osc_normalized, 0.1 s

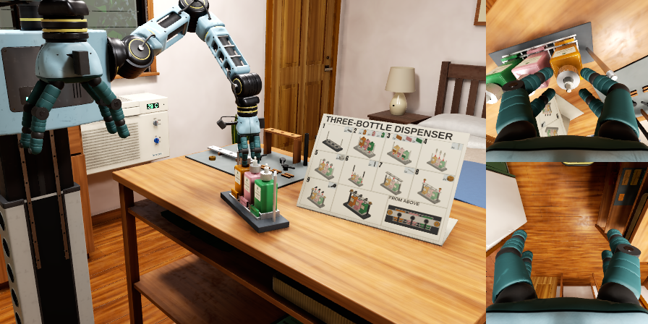R 555 -126 382, 0 0 -100, 0 100 0, 112, tips 19 -66 131, 19 66 131, -19 66 131, -19 -66 131. L 258 504 145, 2 4 -100, -84 55 0, 38, tips 18 27 131, 19 -27 131, -19 -27 131, -19 28 131. Base. Camera 1196 -376 548, -70 64 -31, 67 74 1

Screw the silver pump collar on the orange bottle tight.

[0.000, 0.000, 0.000, 0.000, 0.000, 0.000, -1.00, 0.000, 0.000, 0.000, 0.000, 0.000, 0.000, 0.000, 0.000, 0.000, 0.000, 0.000, 0.000, -0.001, -0.002, -0.001, -0.011, 0.005, -0.015, 0.31, 0.000, 0.000, 0.000, 0.000, 0.000, 0.000, 0.000, 0.000, 0.000, 0.000, 0.000, 0.000, 0.000, 0.000, 0.000]
